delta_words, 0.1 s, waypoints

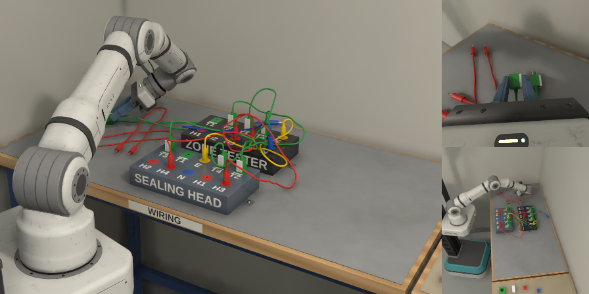R -277 758 1774, -81 59 -9, -13 -2 99, 24. Base. Camera 805, 1 43 90, 100 -2 0

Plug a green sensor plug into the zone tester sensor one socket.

R right 39 up 25 near 7 tipaway 5 ccw 7 tipright 5 close 23 B500500500
